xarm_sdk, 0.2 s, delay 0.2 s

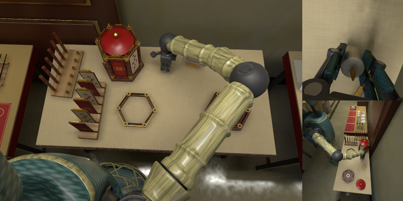R 799 -200 66, 1 0 -100, 100 -4 1, 37. Base. Camera 156 -255 1252, 33 8 -94, 19 -98 -1
arm.set_servo_cartesian([799.1, -199.9, 65.6, 179.2, -0.2, 88.0])
arm.set_gripper_position(279)
base.move(0.0, 0.0, 0.0)

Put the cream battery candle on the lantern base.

arm.set_servo_cartesian([781.3, -235.5, 116.6, 179.1, -0.2, 83.6])
arm.set_gripper_position(242)
base.move(0.1, 0.0, 0.0)
